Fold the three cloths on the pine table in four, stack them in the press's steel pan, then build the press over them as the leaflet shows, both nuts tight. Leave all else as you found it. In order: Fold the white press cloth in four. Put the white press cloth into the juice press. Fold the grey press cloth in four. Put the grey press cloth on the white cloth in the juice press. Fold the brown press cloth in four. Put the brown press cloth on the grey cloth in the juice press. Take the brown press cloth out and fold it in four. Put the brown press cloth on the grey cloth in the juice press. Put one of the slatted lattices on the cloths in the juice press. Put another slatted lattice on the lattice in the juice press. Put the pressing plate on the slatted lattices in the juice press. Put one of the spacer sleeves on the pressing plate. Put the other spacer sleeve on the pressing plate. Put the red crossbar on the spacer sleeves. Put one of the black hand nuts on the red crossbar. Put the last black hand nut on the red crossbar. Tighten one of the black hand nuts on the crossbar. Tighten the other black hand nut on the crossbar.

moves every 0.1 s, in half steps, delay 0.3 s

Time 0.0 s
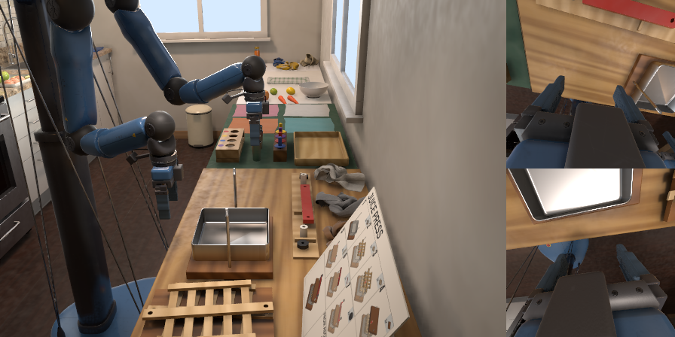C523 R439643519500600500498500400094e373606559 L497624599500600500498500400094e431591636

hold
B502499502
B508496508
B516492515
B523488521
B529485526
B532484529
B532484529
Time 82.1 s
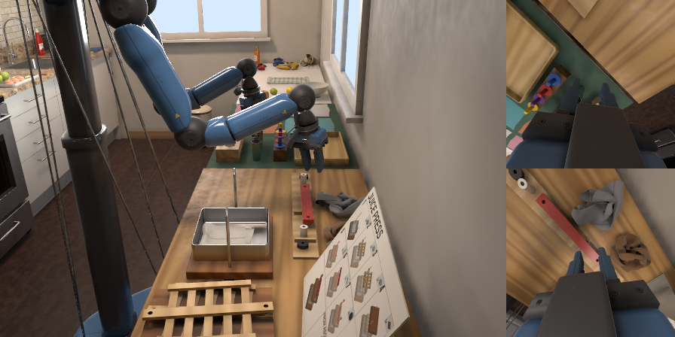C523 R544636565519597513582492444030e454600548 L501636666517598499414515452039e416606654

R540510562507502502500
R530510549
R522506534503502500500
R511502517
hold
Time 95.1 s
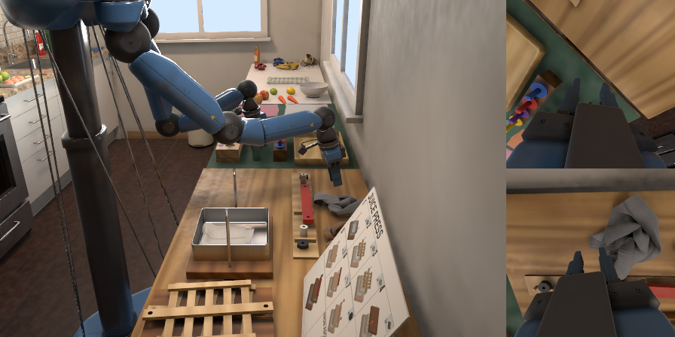C523 R565663596522597502508500400031e477602566 L500656666517598499414515452039e416626653

hold
hold
hold
hold
hold
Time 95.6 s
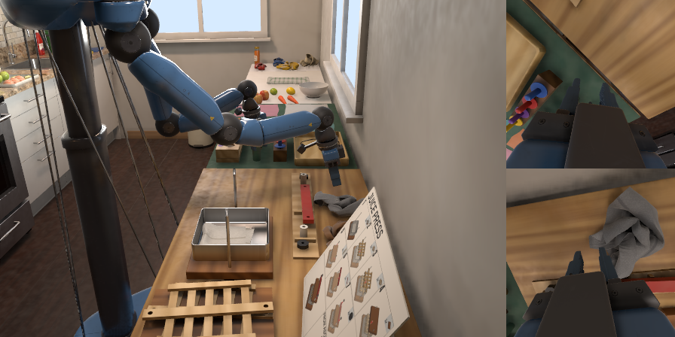C523 R565663596524597502498502400034e476603566 L500656666517598499414515452039e416626653

R500500497499494501500
R500500497497486500500
R500498497494478500500
R497498497494472500500
R499500496493468501500
R499502496492468500500
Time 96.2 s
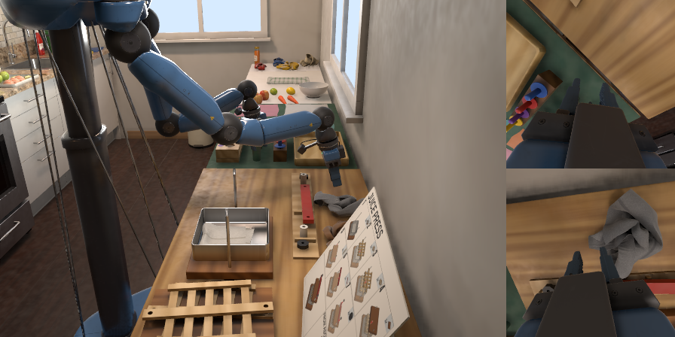C523 R565663596524597502503501400034e476603566 L500657666517598499414515452039e416626653

R499500496492468500500
R499500496493466501500
R499500496493466501500
R499500496492466500500
R499500496492466500500
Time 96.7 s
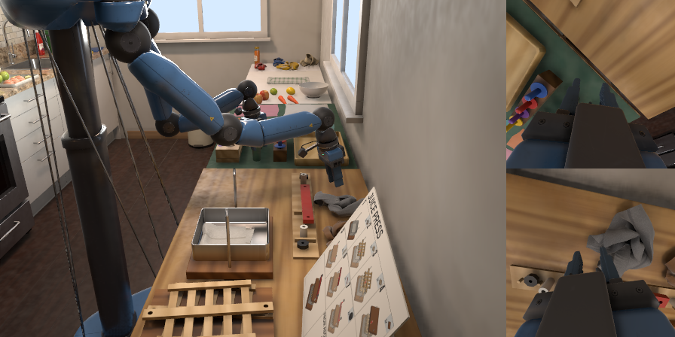C523 R565663595523597502536494407034e476603566 L500657666517598499414515452039e416626653

R499500496492468500500
R499502496492468500500
R500502497493466501500
R500502497493466501500
R500500497492468500500
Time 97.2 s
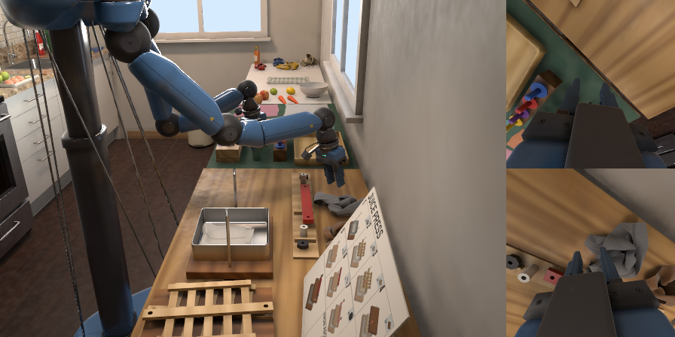C523 R564663594522598502563487424034e476603565 L500657666517598499414515452039e416626653

R499502496492468500500
R499502496492466500500
R500502497492466500500
R500502497493466501500
R500504497493468501500
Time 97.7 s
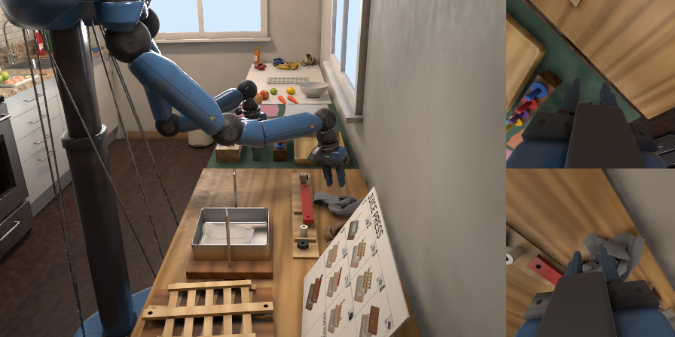C523 R564664593521598501584483449034e477603565 L500657666517598499414515452039e416626653

R500506497493468501500
R501512499493466501500
R503516497493468501500
R503518497496476501500
R504520499497484500500
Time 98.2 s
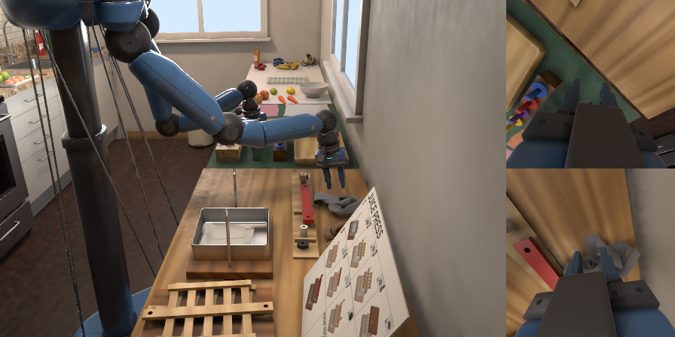C523 R564665592520598501596481481034e478602565 L500657666517598499414515452039e416626653

R503522500
R500522500
R500522500500500500500
R500520500
R500516500
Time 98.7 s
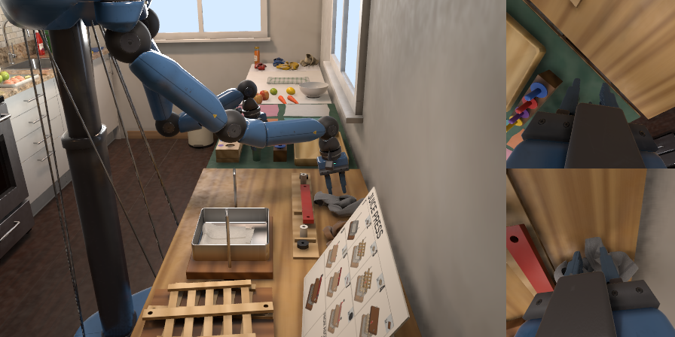C523 R565671592519598500598481498034e480601565 L500657666517598499414515452039e416626653

R500512500
R500506500500500500497
R500506500500500500509
hold
hold
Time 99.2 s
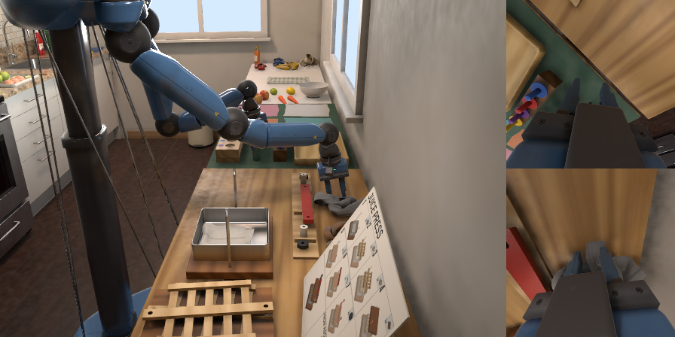C523 R565675592519598500598481498034e481599566 L500656666518598499414515452039e416626653

hold
hold
R500506500501500499492
hold
R503506500500500500500
hold
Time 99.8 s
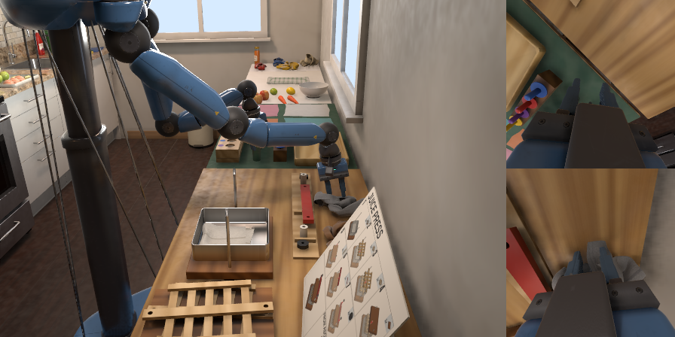C523 R565675592518598500598482498034e481598566 L500656666518598499414515452039e416626653

hold
hold
R503504500501500499494
hold
R504504499
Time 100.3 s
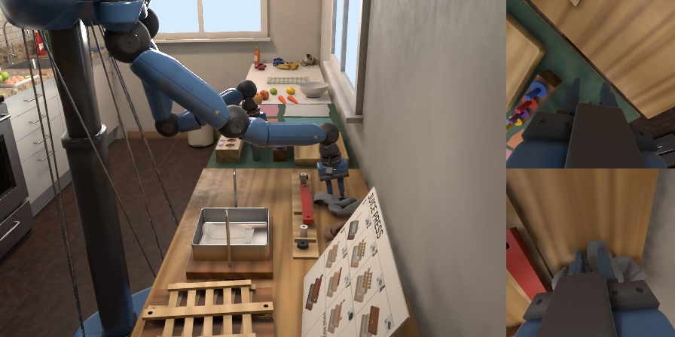C523 R565676592518598500598482498026e482598566 L500656666518598499414515452039e416626653

hold
R504504499500500497493
hold
R503502500500500500500
hold
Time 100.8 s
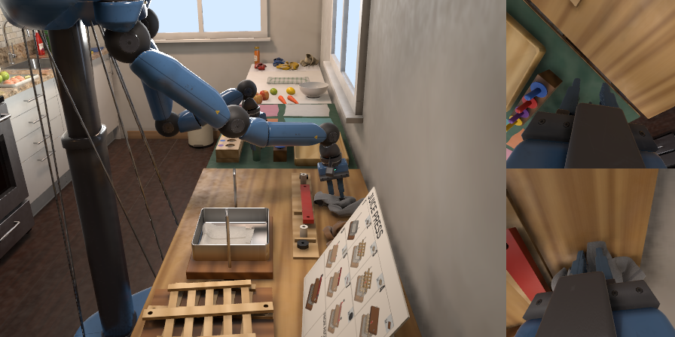C523 R566676592518598500598482497014e482598566 L500656666518598499414515452039e416626653

R503502500500500500493
R503502500500500500493
hold
R499502499500500500495
hold
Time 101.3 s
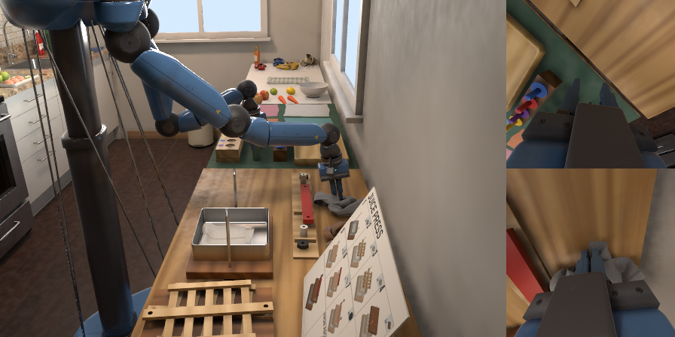C523 R566676592518598500598482497006e483597566 L500656666518598499414515452039e416626653

hold
R500496500
R500490500
R501482499500500497500
R501476496
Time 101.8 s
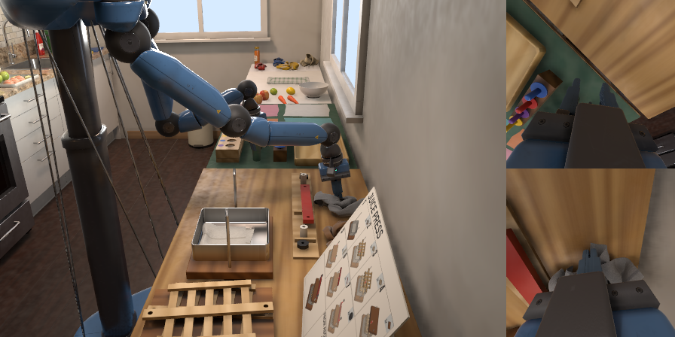C523 R567676592519598500598481497001e483597566 L500656666517598499414515452039e416626653

R501468496500500497500
R503464494501502496500
R503462492502506493500
R503458492503508492500
R502456490503510492500
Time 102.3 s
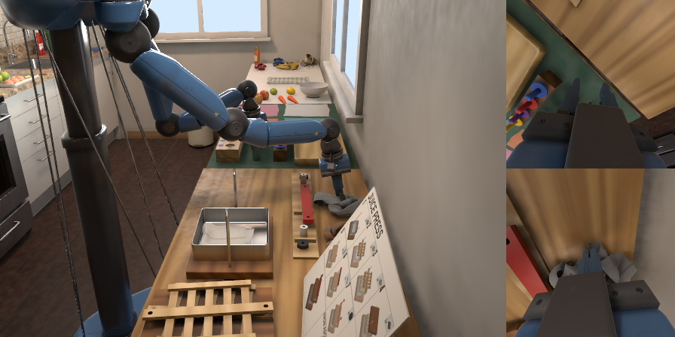C523 R567670591520598500598480497001e480600565 L500656666517598499414515452039e416626653

R503452489503510489500
R503450486503510489500
R503448486503510492500
R502450487503508492500
R502456487503508492500
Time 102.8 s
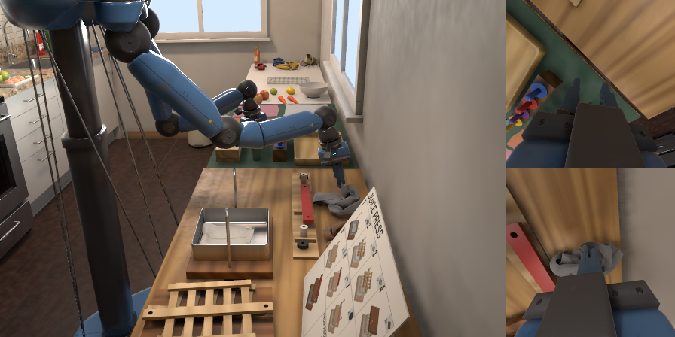C523 R568657588530595501595471488001e474606562 L500657666517598499414515452039e416626653

R502464490502506493500
R502474493501504496500
R500486497
hold
R500498500
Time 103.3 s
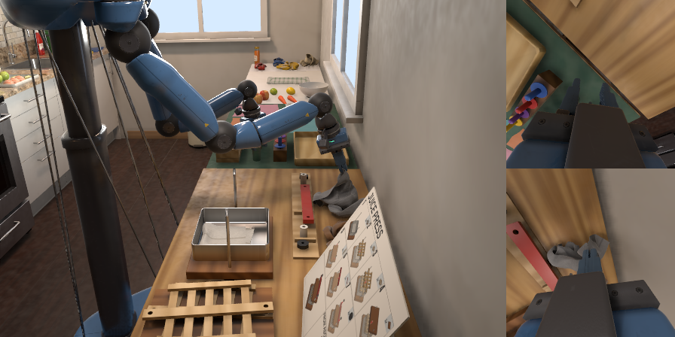C523 R568645585537593501591464481001e472608561 L500656666517598499414515452039e416626653

hold
hold
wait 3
R499488499501506496500
R499474496506512492500
R496460493510516490500
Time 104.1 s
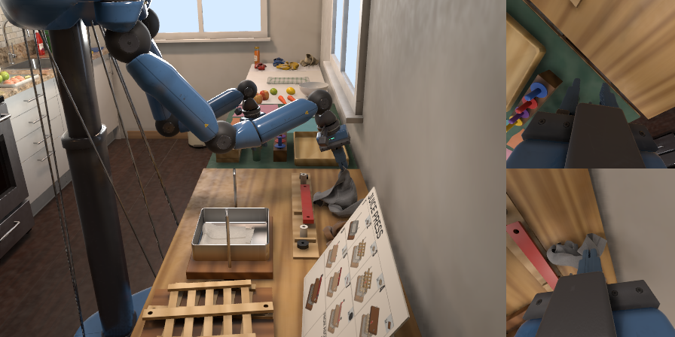C523 R568644584537593501591464480001e472608561 L500657666517598499414515452039e416626653

R496452490512520489500
R497448489512524486500
R497446489513524485500
R497444491513524485500
R497446494514526486500
